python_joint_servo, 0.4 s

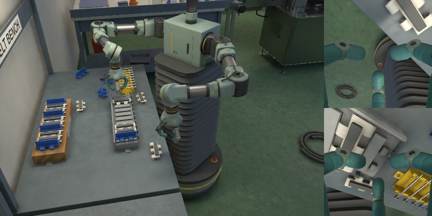R joints 94 38 -97 113 -121 103 -11, 454 -161 91, 1 -1 -100, -59 -81 0, 36, tips 0 -26 133, 22 13 132, -22 13 133. L joints 90 49 -92 92 -124 107 -43, 529 311 80, -1 0 -100, 62 -79 -1, 38, tips 0 27 133, 23 -13 132, -23 -14 132. Torso joints 368. Base. Camera 1266 962 942, -59 -56 -58, -69 73 -1
right.servo_j([1.649, 0.669, -1.686, 1.979, -2.114, 1.797, -0.200])
right.gripper.move(0.036)
right.move_thumb(0.000, -0.026, 0.133)
right.move_index(0.022, 0.013, 0.132)
right.move_middle(-0.022, 0.013, 0.133)
left.servo_j([1.570, 0.863, -1.610, 1.603, -2.163, 1.864, -0.756])
left.gripper.move(0.038)
left.move_thumb(0.000, 0.027, 0.133)
left.move_index(0.023, -0.013, 0.132)
left.move_middle(-0.023, -0.014, 0.132)
torso.move(0.368)
base.move(0.000, 0.000, 0.000)

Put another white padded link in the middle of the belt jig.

right.servo_j([1.802, 1.026, -1.722, 2.133, -2.057, 1.882, -0.450])
left.servo_j([1.498, 0.680, -1.581, 1.354, -2.192, 1.815, -0.575])
left.move_index(0.023, -0.014, 0.132)
